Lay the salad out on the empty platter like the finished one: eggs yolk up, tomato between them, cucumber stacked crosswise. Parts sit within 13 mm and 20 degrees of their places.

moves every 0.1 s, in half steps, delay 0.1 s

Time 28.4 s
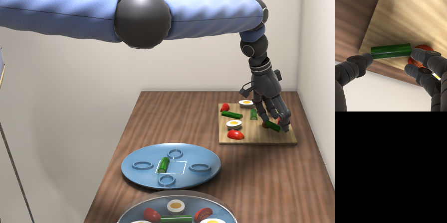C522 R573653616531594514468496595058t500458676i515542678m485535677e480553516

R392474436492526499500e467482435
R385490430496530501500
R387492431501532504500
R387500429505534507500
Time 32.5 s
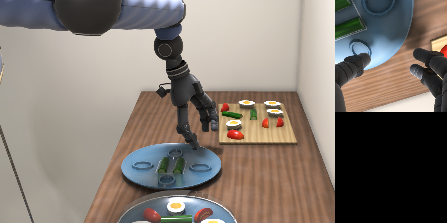C522 R524650591531595499556482581070t500453676i515546678m485545678e466541493

R582496588509540497500e569510600
R566500573494532499500e570510616
R554506563484528501500
R549506556482522501500
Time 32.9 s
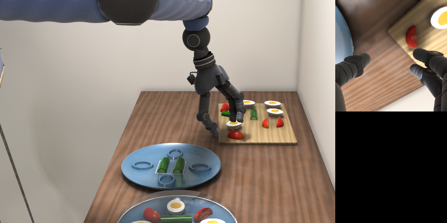C522 R540651607529595489576484563070t500453676i515546678m485545678e482541519

R539514546486516499500e542482605
R525518529492510499500e527480576
R512506512496504497500e512488537
R500500502498500498500e503500509
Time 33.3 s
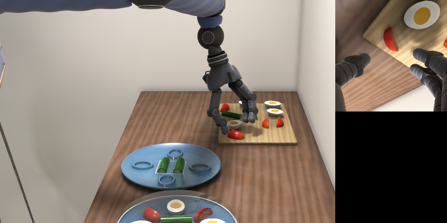C522 R547655614527594480581489558070t500453676i515546678m485545678e488538536

Re500504500
R498496502
Rt500507500i500493500m500493500
Rt500512500i500488500m500488500
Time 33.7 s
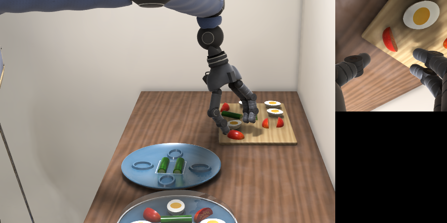C522 R547654614528594480581488558068t500454676i515545678m485544678e488537536

Rt500512500i500488500m500488500
Rt500512500i500488500m500488500
Rt500511500i500488500m500489500
Rt500503499i500497499m500497499
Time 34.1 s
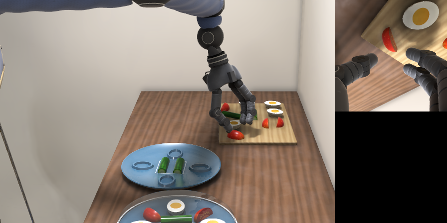C522 R546654614528594480581488558038t500469677i515531678m485530678e488537536

Rt500501500i500498500m500498500
Rt500501500i500499500m500499500
Rt500505499i500495499m500496499
Rt500504500i500496500m500496500
hold
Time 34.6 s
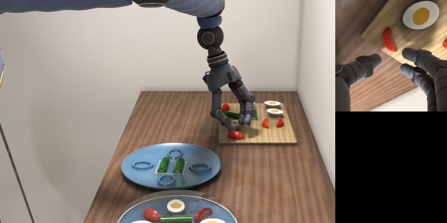C522 R546654614528594480581488558028t500474676i515525678m485525678e488537536

Rt500500501m500500501
R498502502500502500500t500501500i500499500m500499500
R496510501500508500500t500500501e505504515
R494520501500512500500e506494521
R495524503e506488523
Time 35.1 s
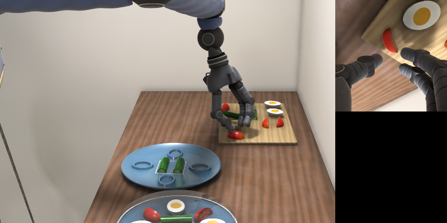C522 R546656614527594479583488555027t500474677i515525678m485524678e489537539

R497526504e505490519
R498518500t500500499e503490515
R498508500e502492511
R498502502
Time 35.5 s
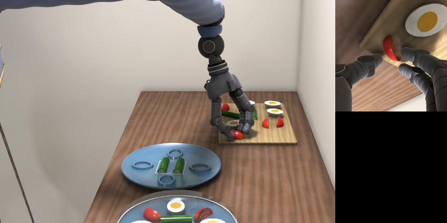C522 R546662614527594478584489553027t500474677i515525678m485524678e489533542

hold
hold
Rt500503501i500495500m500495500
hold
Rt500504500i500495500
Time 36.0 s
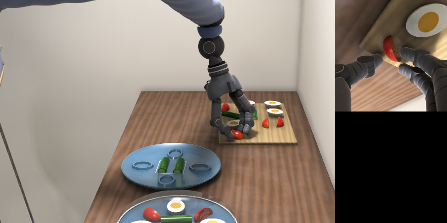C522 R546662614526594478584489553025t500475676i515523678m485522678e489533542

R498500502t500505500i500495500m500495500
Rt500505500i500495500m500495500
Rt500505500i500495500m500495500
Rt500505500i500495500m500495500
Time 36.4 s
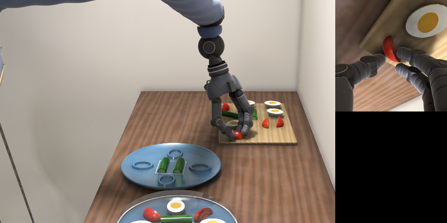C522 R546662614526594479584488553014t500480677i515518678m485517678e489533542

Rt500505500i500495500m500495500
Rt500505500i500494500m500495500
Rt500499500i500499499m500495500
Rt500499500i500499499m500495500
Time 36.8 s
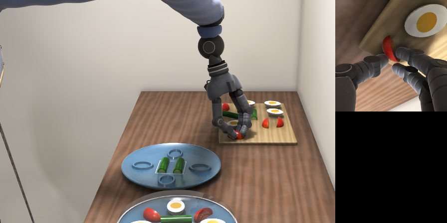C522 R546662615527594479584488553006t500485677i515516679m485511678e489533542

Rt500503498i500496498m500499499
Rt500506498i500494499m500499499
hold
R496492499t500504499
